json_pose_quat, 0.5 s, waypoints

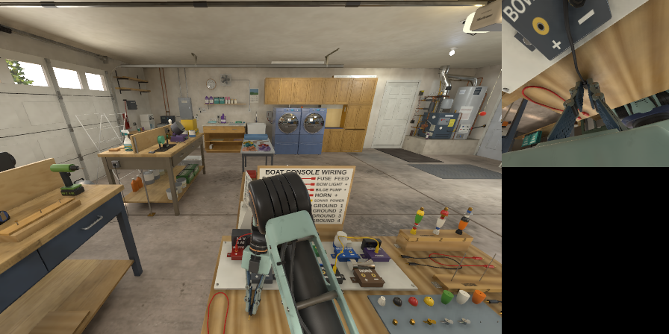R 428 136 27, -41 12 -90, -29 -96 1, 11. Base. Camera 13 136 682, 94 1 -34, 1 -100 0
{"arm": {"position": [0.428, 0.136, 0.027], "rotation": [0.029, -0.965, 0.144, 0.218], "gripper": 0.011}, "base": [0.000, 0.000, 0.000]}

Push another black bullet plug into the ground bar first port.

{"arm": {"position": [0.429, 0.136, 0.033], "gripper": 0.000}}
